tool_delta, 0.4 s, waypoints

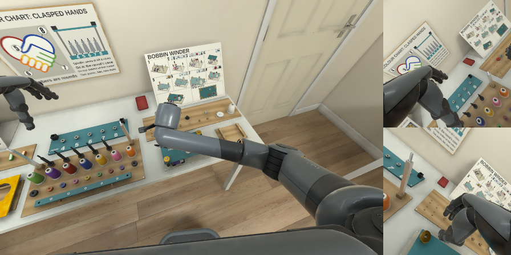R -122 544 418, -1 100 1, -32 -1 95, 34, tips 17 22 123, 26 72 125, 6 72 124, -13 40 67. L -435 322 318, -1 100 0, 9 0 -100, 96, tips 17 13 122, 29 -106 123, 6 -107 125, -18 -107 121. Base. Head -5 52. Camera 646, 0 79 62, 100 0 0

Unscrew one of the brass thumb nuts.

R522462526501500500501t500500500i500500500m500500500r500500500 L500500500 B500500500 E499500
